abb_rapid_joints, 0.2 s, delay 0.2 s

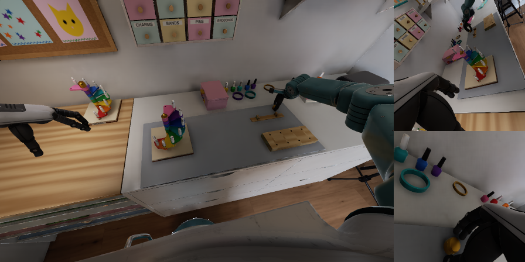R joints 84 51 -107 45 72 -38 53, 602 -573 31, -1 0 -100, 77 -64 0, 39, tips 15 20 124, 24 74 125, 6 74 125. L joints 76 81 -60 118 104 -65 -21, 416 304 231, 0 0 -100, -58 82 0, 96, tips 15 12 123, 21 -106 124, 4 -106 125. Torso joints 338. Base. Head -12 52. Camera 131 -16 537, 60 -13 -79, -21 -98 0
T_ROB_R: MoveAbsJ [83.6,50.8,-107.0,45.2,72.0,-38.1,52.7], vmax, fine, tool0;
T_ROB_R: g_MoveTo 39.1;
T_ROB_R: Set_thumb [14.9,19.8,124.3];
T_ROB_R: Set_index [23.5,73.8,125.1];
T_ROB_R: Set_middle [6.2,74.1,125.2];
T_ROB_L: MoveAbsJ [75.9,81.1,-60.4,117.6,104.2,-65.1,-20.7], vmax, fine, tool0;
T_ROB_L: g_MoveTo 96.0;
T_ROB_L: Set_thumb [15.2,12.0,123.1];
T_ROB_L: Set_index [21.2,-105.7,124.2];
T_ROB_L: Set_middle [4.1,-106.2,125.3];
Set_torso [337.9];
Set_base [0.0,0.0,0.0];
Set_head [-12.0,51.9];

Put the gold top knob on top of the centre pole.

T_ROB_R: MoveAbsJ [82.8,50.1,-106.8,44.1,72.3,-37.5,52.4], vmax, fine, tool0;
T_ROB_R: g_MoveTo 32.8;
T_ROB_R: Set_thumb [14.9,25.8,124.3];
T_ROB_R: Set_index [23.6,69.8,125.1];
T_ROB_R: Set_middle [6.2,69.1,125.2];
Set_base [0.1,0.1,0.0];
Set_head [-11.9,51.9];
